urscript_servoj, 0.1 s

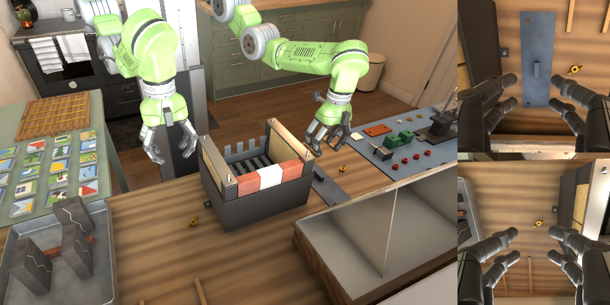R joints -10 -13 67 64 110 160 30, 483 -128 237, 0 0 -100, 1 100 0, 38, tips 18 -27 146, 18 27 146, -18 27 146, -18 -27 147. L joints 14 -2 50 54 134 129 29, 518 306 141, -1 -1 -100, 1 100 -1, 43, tips 18 29 146, 18 -30 146, -18 -30 147, -18 30 146. Torso joints 831. Base. Camera 979 -189 631, -71 29 -64, 39 92 -1
servoj([-0.1711, -0.2351, 1.1622, 1.1184, 1.9113, 2.7871, 0.5190]) # right
rq_move(177) # right
set_thumb([0.018, -0.027, 0.146]) # right
set_index([0.018, 0.027, 0.146]) # right
set_middle([-0.018, 0.027, 0.146]) # right
set_ring([-0.018, -0.027, 0.147]) # right
servoj([0.2437, -0.0294, 0.8770, 0.9366, 2.3344, 2.2515, 0.5070]) # left
rq_move(168) # left
set_thumb([0.018, 0.029, 0.146]) # left
set_index([0.018, -0.030, 0.146]) # left
set_middle([-0.018, -0.030, 0.147]) # left
set_ring([-0.018, 0.030, 0.146]) # left
set_torso([0.831])
set_base([0.000, 0.000, 0.0000])

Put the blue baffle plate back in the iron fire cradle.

servoj([-0.1712, -0.2366, 1.1642, 1.1177, 1.9101, 2.7882, 0.5180]) # right
set_index([0.018, 0.027, 0.147]) # right
set_ring([-0.018, -0.027, 0.146]) # right
servoj([0.2563, 0.0324, 0.6973, 0.9302, 2.4627, 2.0360, 0.6302]) # left
rq_move(167) # left
set_thumb([0.018, 0.030, 0.146]) # left
set_middle([-0.018, -0.031, 0.147]) # left
set_base([0.000, 0.000, -0.0003])
